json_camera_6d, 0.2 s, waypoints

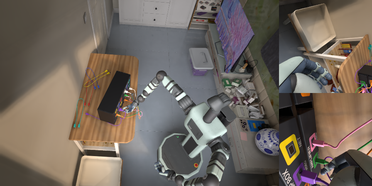R -151 160 1742, -91 31 -28, -2 65 76, 12, tips 13 22 104, 13 57 105, 5 36 62, -8 34 55. L 137 533 1422, -48 -78 39, 51 -61 -60, 24, tips 12 -21 104, 18 -58 106, 3 -57 105, -10 -58 102. Base. Camera 1658, 5 -55 -83
{"right": {"position": [-0.151, 0.160, 1.742], "rotation": [-0.415, -0.694, 0.588, -0.016, 0.652, 0.758], "gripper": 0.012, "thumb": [0.013, 0.022, 0.104], "index": [0.013, 0.057, 0.105], "middle": [0.005, 0.036, 0.062], "ring": [-0.008, 0.034, 0.055]}, "left": {"position": [0.137, 0.533, 1.422], "rotation": [-0.709, 0.092, -0.699, 0.512, -0.615, -0.600], "gripper": 0.024, "thumb": [0.012, -0.021, 0.104], "index": [0.018, -0.058, 0.106], "middle": [0.003, -0.057, 0.105], "ring": [-0.010, -0.058, 0.102]}, "base": [0.000, 0.000, 0.000]}

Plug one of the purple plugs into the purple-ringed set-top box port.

{"right": {"position": [-0.151, 0.161, 1.738], "rotation": [-0.413, -0.763, 0.497, -0.063, 0.568, 0.820], "gripper": 0.004, "thumb": [0.013, 0.028, 0.104], "index": [0.013, 0.050, 0.105], "middle": [0.005, 0.036, 0.062], "ring": [-0.008, 0.034, 0.055]}, "left": {"position": [0.138, 0.534, 1.421], "rotation": [-0.709, 0.092, -0.699, 0.512, -0.614, -0.600], "gripper": 0.024, "thumb": [0.013, -0.021, 0.104], "index": [0.018, -0.058, 0.106], "middle": [0.004, -0.057, 0.105], "ring": [-0.010, -0.058, 0.102]}, "base": [-0.001, 0.000, 0.000]}
